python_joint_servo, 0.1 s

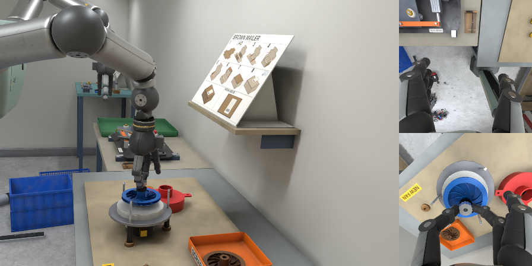R joints 109 44 -118 111 -72 7 89, 494 -236 172, 1 0 -100, 41 91 0, 20, tips 0 -20 144, 23 78 145, 0 18 146, -23 88 140. L joints -8 132 7 126 -60 30 -130, 398 391 312, 0 0 -100, 0 -100 0, 126, tips 0 76 145, 23 -74 147, 0 -74 147, -23 -74 147. Torso joints 825. Base. Camera 372 -1280 572, 25 94 -23, 97 -24 8
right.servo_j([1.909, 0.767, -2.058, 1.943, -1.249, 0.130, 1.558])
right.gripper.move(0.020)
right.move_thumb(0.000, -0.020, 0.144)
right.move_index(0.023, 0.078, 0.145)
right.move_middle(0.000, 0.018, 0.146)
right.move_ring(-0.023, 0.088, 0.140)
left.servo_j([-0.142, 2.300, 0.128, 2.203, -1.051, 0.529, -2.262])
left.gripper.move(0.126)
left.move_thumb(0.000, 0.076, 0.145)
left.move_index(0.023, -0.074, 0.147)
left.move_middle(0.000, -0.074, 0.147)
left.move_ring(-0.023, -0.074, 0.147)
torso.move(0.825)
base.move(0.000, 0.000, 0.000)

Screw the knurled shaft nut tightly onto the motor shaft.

right.servo_j([1.894, 0.773, -2.035, 1.940, -1.269, 0.124, 2.041])
right.gripper.move(0.005)
right.move_thumb(0.000, -0.006, 0.140)
right.move_middle(0.000, -0.004, 0.137)
right.move_ring(-0.023, 0.090, 0.140)
left.servo_j([-0.142, 2.299, 0.128, 2.205, -1.050, 0.528, -2.260])
